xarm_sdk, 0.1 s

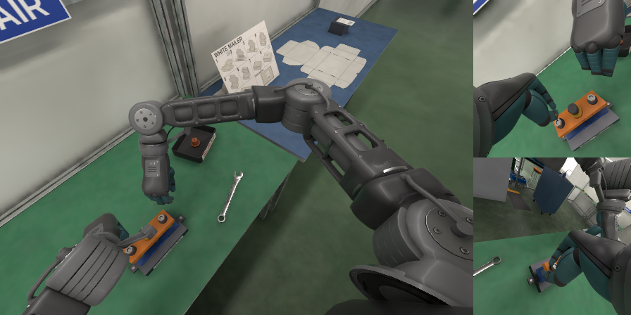R 485 -114 179, 0 0 -100, -62 79 0, 6, tips 15 29 123, 16 57 123, 6 44 73, -10 40 65. L 485 31 180, 1 0 -100, -100 9 -1, 0, tips 16 -38 122, 17 -54 122, 6 -44 72, -10 -40 64. Base. Camera 204 -55 699, 35 -43 -83, -78 -63 0
right.set_servo_cartesian([485.2, -114.1, 178.7, 179.7, 0.0, -141.8])
right.set_gripper_position(56)
right.move_thumb(15.3, 29.2, 123.0)
right.move_index(16.2, 57.4, 123.5)
right.move_middle(6.3, 43.6, 72.9)
right.move_ring(-10.0, 40.1, 64.7)
left.set_servo_cartesian([485.4, 30.7, 180.0, -179.7, 0.3, -95.1])
left.set_gripper_position(0)
left.move_thumb(15.9, -38.0, 121.5)
left.move_index(16.9, -54.0, 122.1)
left.move_middle(6.2, -43.8, 71.8)
left.move_ring(-9.9, -40.2, 63.9)
base.move(0.0, 0.0, 0.0)

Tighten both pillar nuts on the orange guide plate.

right.set_servo_cartesian([485.0, -103.5, 177.2, 180.0, 0.0, -134.1])
right.set_gripper_position(3)
right.move_thumb(15.4, 32.0, 122.4)
right.move_index(16.0, 59.1, 123.8)
right.move_middle(6.2, 43.6, 73.0)
right.move_ring(-10.0, 40.1, 64.6)
left.set_servo_cartesian([485.5, 38.5, 173.9, -179.8, 0.4, -96.3])
left.set_gripper_position(87)
left.move_thumb(14.8, -28.5, 124.7)
left.move_index(14.5, -64.7, 125.4)
left.move_middle(6.1, -43.3, 74.3)
left.move_ring(-9.9, -40.2, 65.3)
base.move(0.0, 0.1, 0.0)
